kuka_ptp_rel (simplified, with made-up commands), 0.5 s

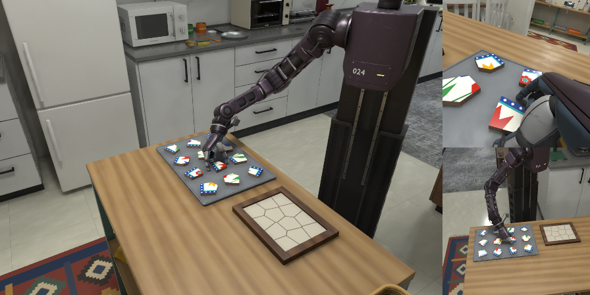R joints -26 37 22 88 77 -41 -6, 345 -391 20, 18 46 -87, 93 -38 0, 44, tips 13 1 105, 12 78 105, 5 37 63, -8 34 56, -17 33 50. Torso joints 776. Base. Camera 1174 198 683, -71 -49 -50, -56 83 -2

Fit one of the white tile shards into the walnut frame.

PTP_REL {A1 -0.77, A2 0.35, A3 0.58, A4 1.42, A5 -0.50, A6 -0.35, A7 1.40}
GRIP(10.6)
SET_thumb({thumb_x 0.9, thumb_y 17.6, thumb_z -0.9})
SET_index({index_x 0.1, index_y -18.6, index_z -0.8})
SET_middle({middle_x 0.2, middle_y 0.1, middle_z -5.7})
SET_ring({ring_x 0.1, ring_y 0.0, ring_z -4.0})
SET_little({little_x 0.1, little_y 0.0, little_z -2.6})
